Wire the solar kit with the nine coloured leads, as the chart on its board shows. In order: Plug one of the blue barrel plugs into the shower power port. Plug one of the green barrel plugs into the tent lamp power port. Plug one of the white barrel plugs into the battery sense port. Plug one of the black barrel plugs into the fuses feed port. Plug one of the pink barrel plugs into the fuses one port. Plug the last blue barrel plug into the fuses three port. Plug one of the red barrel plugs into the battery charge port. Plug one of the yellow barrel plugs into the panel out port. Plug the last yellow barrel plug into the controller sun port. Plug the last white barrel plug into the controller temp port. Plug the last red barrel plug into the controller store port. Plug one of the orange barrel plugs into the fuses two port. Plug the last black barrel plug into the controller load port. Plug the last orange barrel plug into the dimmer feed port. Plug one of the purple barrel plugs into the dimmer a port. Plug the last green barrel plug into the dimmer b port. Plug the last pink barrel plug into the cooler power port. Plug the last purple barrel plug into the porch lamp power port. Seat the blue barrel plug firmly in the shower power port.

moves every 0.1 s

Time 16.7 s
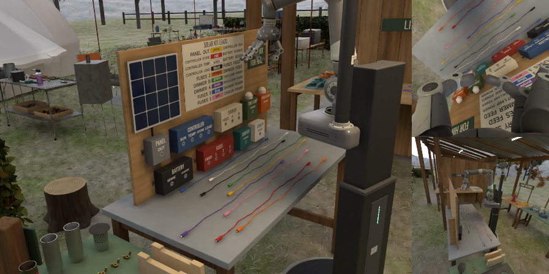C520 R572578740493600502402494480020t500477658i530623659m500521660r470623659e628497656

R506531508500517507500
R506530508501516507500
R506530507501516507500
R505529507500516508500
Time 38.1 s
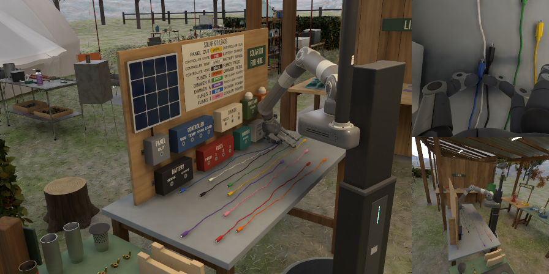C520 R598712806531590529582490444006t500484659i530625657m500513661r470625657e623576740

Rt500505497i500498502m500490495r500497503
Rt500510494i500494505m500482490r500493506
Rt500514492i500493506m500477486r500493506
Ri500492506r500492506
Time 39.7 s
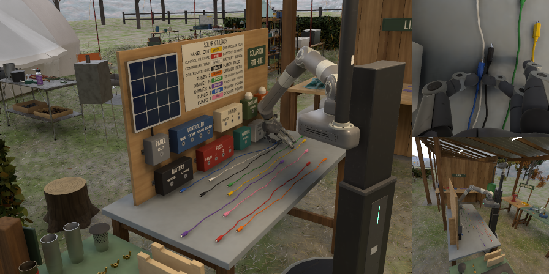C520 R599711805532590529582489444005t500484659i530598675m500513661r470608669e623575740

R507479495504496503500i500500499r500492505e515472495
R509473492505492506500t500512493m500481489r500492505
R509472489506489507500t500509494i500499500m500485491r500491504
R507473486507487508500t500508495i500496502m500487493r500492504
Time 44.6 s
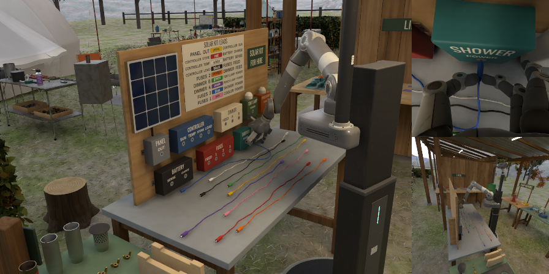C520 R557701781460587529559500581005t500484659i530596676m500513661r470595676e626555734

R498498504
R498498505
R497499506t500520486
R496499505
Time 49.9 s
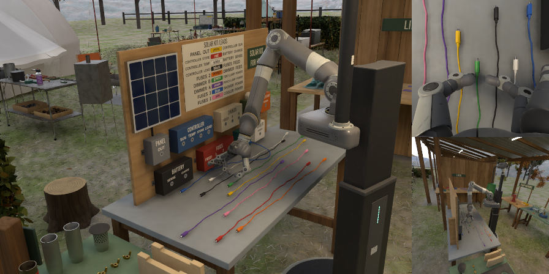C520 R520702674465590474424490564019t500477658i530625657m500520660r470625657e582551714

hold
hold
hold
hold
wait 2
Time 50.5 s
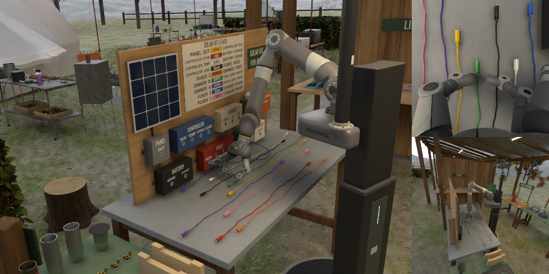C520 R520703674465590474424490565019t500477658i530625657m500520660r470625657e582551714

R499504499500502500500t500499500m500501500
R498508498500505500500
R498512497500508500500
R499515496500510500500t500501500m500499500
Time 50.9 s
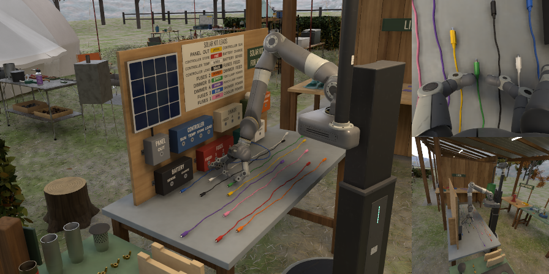C520 R520707673463590477431490571021t500477658i530625657m500521660r470625657e578554713

R499515496500508500500t500503499i500498502m500496498r500499501
R499512498t500501500i500500501m500499500r500499500
R500509499t500502499i500498502m500497499r500499501
R500506500t500501500i500500499m500501501r500501499
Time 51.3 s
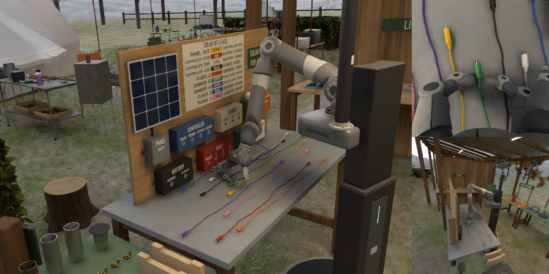C520 R519712673462590479434490575017t500478658i530623658m500518660r470622660e575558712

Rr500504496
Ri500503497r500503497
hold
Rt500505500i500505496m500495500r500502498
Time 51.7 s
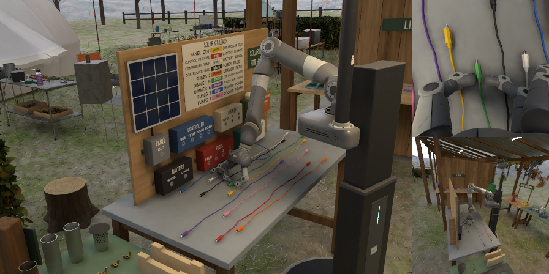C520 R519712673462590479434490575017t500479658i530621660m500519660r470622659e575559712

R500501500
Rm500495500
Rt500504500m500495500
Rm500495500
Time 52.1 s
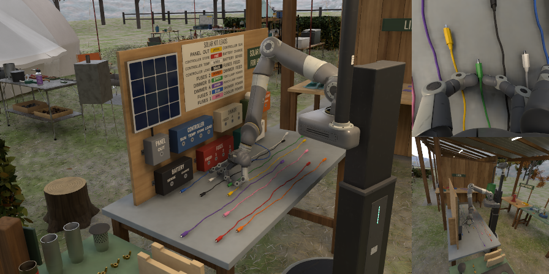C520 R519712673462590479434490575007t500483658i530625657m500513660r470622659e574559712

Rt500504500m500495500
Rt500502498i500499500m500495497r500502498
Rt500508495i500496503m500487492r500499501
Rt500513492i500493506m500479486r500495504
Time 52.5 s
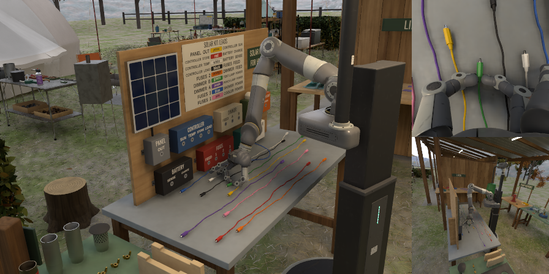C520 R519712673462590479434490575006t500483658i530622659m500512661r470621660e574559712

Rt500514492i500492506m500478486r500492506
Ri500492506r500491507
R500502500t500515491i500492506m500478486
Ri500492505r500492506
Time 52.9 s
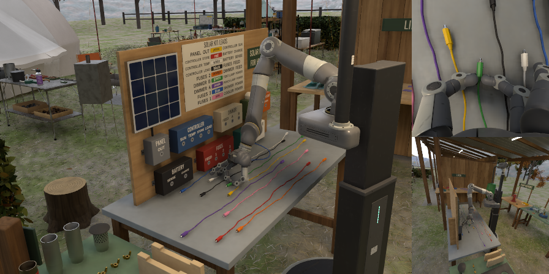C520 R519712673462590479434489575005t500483659i530613666m500512660r470618663e574559712

Ri500492505
Ri500492505
Ri500492505r500492506
Ri500492505
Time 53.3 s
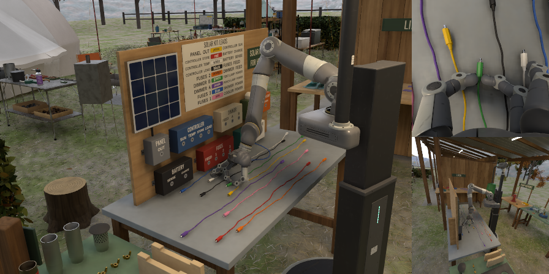C520 R519712673462590480434489575005t500483659i530603672m500512660r470617664e574558712

Ri500491504
hold
Ri500495502r500492506
hold
hold
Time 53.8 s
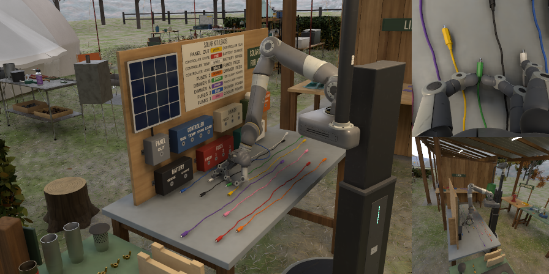C520 R519712673461590480435488575005t500483659i530595676m500512661r470616665e574558712

R500495499
R501488499
R503480503499502500500
R505472509499505500500
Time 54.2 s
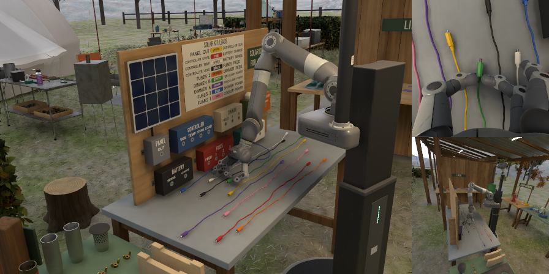C520 R520705674461590481436489576005t500483659i530595676m500512661r470609670e576553711

R511469519498508500500
R517471530498510501500
R521475538499512501500
R523479541499514501500
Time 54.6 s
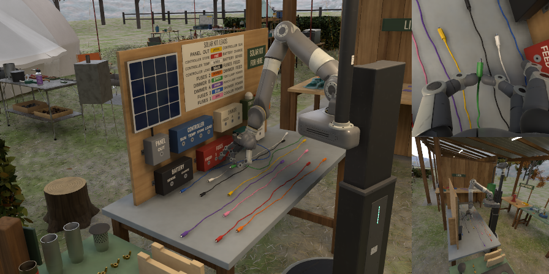C520 R527693688457589486450490586005t500483659i530595676m500512661r470609670e591542715

R523483542498515501500
R523485543498515501500
R525486543499516501500
R524485543499517501500
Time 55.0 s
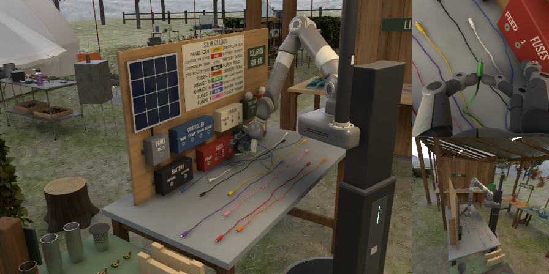C520 R538686708453588495473491596005t500483659i530595676m500512661r470609670e610536720

R523486543499517501500
R524486544499517502500
R524486543499517502500
R524486543498518501500
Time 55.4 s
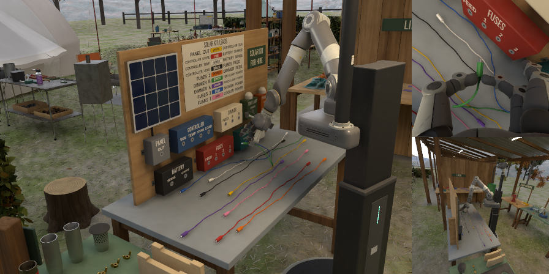C520 R548680728452587506500493600005t500483659i530595676m500512661r470609670e626532720

R523486543498518501500
R523486543499517501500
R523486544499517501500
R523486544499518501500
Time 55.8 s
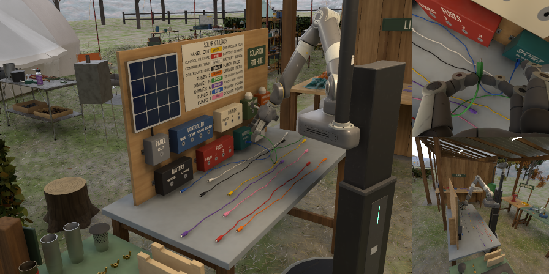C520 R558673748453587517527496596005t500483659i530595676m500512661r470609670e636529718

R523486543499517501500
R523486543499516501500
R523486543499515501500
R523485544500515501500
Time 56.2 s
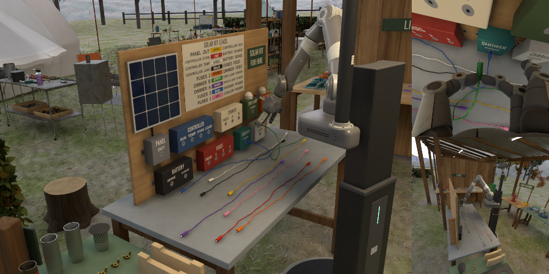C520 R568667767457587526550499587005t500483659i530595676m500512661r470609670e641526715

R521486543500514500500
R517487542500512500500
R512489538500510501500
R508490534500509501500
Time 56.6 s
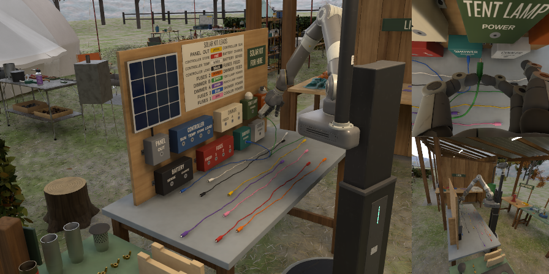C520 R575662784461586532563500578005t500483659i530595676m500512661r470609670e640525714

R501493528500506500500
R494496522
R491498515
R493499508500501500500
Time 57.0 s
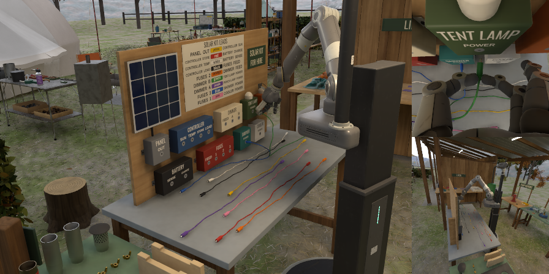C520 R573660794463587533567500574005t500483659i530595676m500512661r470609670e635526716

R495500503
hold
hold
hold
hold
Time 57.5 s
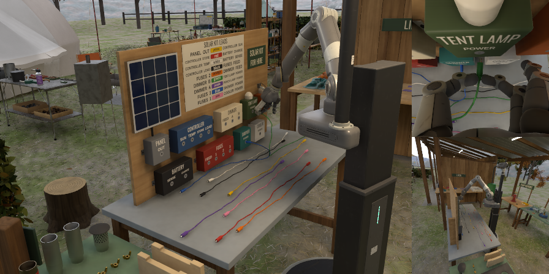C520 R572660795463586534568500574005t500483659i530595676m500512661r470609670e634527716

hold
hold
R497498501
R494498503500499499500
R494499504
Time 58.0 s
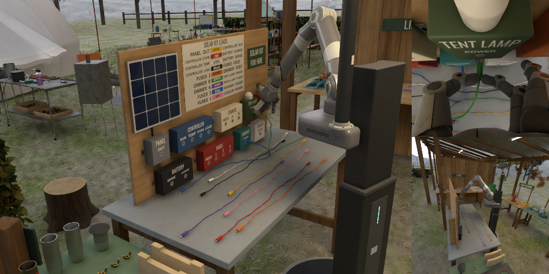C520 R570660795463587533567500574005t500483659i530595676m500512661r470609670e632527716

R495500503
R498499503
R499499502
hold
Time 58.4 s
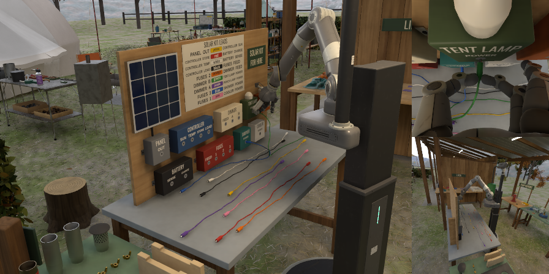C520 R569659796463587533567500574005t500483659i530595676m500512661r470609670e630527716

R499500501
hold
hold
R499498502t500519487m500472480
R500498504t500520486m500470478
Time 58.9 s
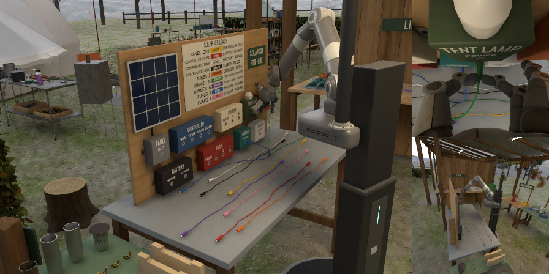C520 R569659796463587533567500574005t500483659i530595676m500512661r470609670e630527716

R500497506
R500497507r500499500
R499498508
R497499508
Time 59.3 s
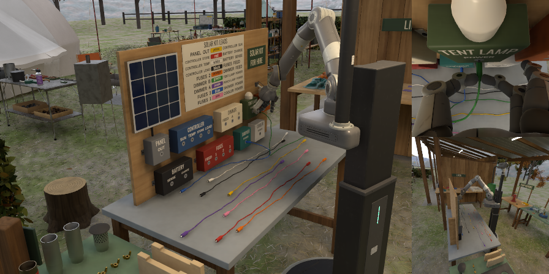C520 R569658798463587533567500575005t500483659i530595676m500512661r470607671e630527716

Rr500496502
Rm500469476r500493504
R499500504
R501500503501501501500r500494503
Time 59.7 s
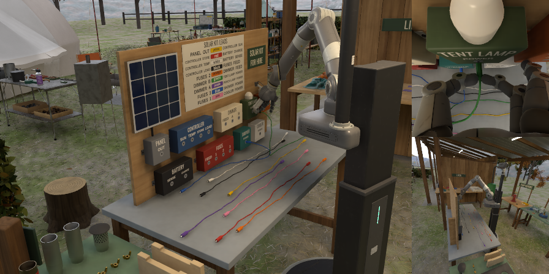C520 R569658798463587533567500575005t500483659i530595676m500512662r470602673e630528716

R501501502503500503500
R501501502505500506500
R501501502506500507500r500497501
R501500501507500507500
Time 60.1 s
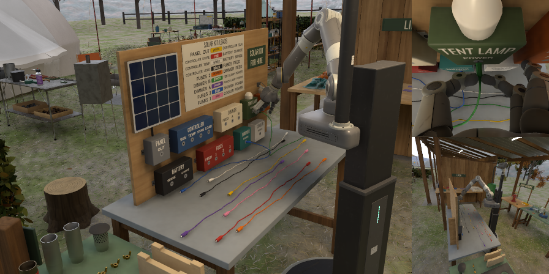C520 R569659798457582538566500575005t500483659i530595676m500512661r470598675e641530719

R500501501508499509500r500497501
R500501501510499512500e561533510
R500500500511499514500
R500500500512498514500
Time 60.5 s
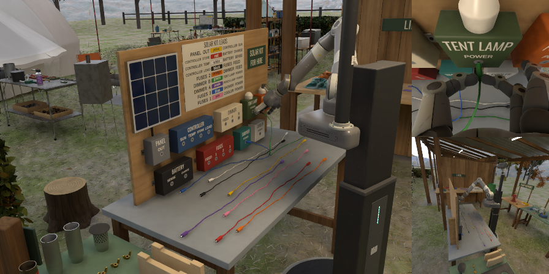C520 R569659798444568548565500576005t500483659i530595676m500512661r470595676e664543723

R500499500513498515500e564562503
R500500501513498515500
R498499502509499511500e535549498
R495499504
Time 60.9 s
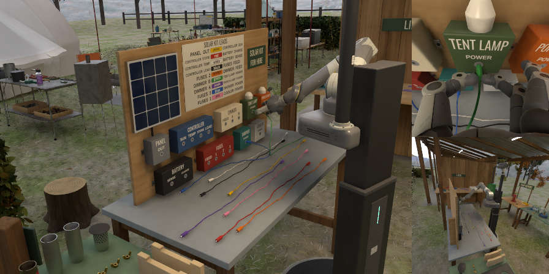C520 R569659798431547556563500578005t500483659i530595676m500512661r470595676e687567723

R493499505
R491500506
R490501507
R490500508
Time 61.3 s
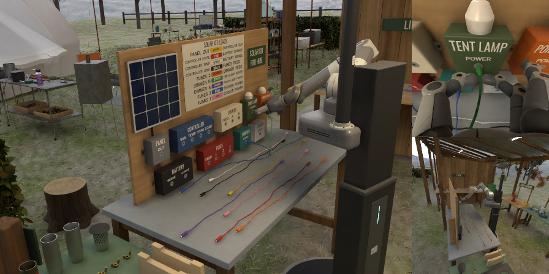C520 R569658799431546556563500578005t500484658i530595676m500512661r470595676e687568724

R490501507
R490501507
R489501507
hold
R490501507
hold
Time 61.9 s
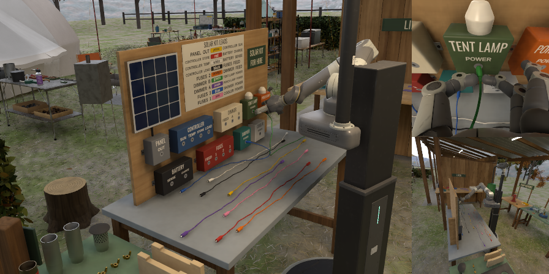C520 R569658799431546556563500578006t500484658i530595676m500513661r470595676e687568724

hold
R491502505
R491503504
R491504502
R491505501
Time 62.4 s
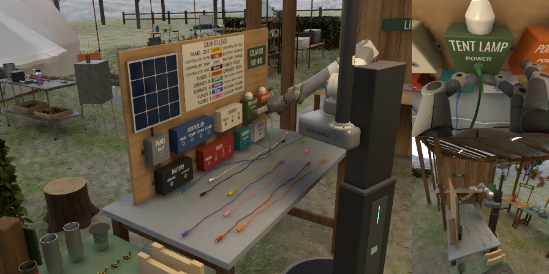C520 R569659798431545556563500577005t500484658i530595676m500513661r470595676e687568724

R490505502
R489503504
R490502505
R489502506
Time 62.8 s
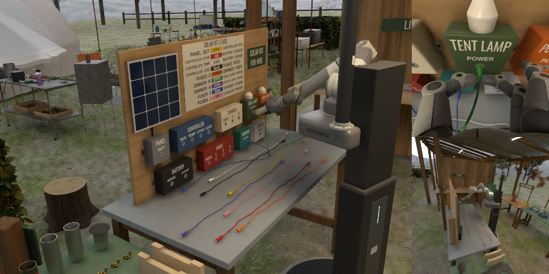C520 R568659799431545556563500577005t500483658i530595676m500512660r470595676e686569725

hold
Rm500469479
hold
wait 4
R494502503t500511494m500483491
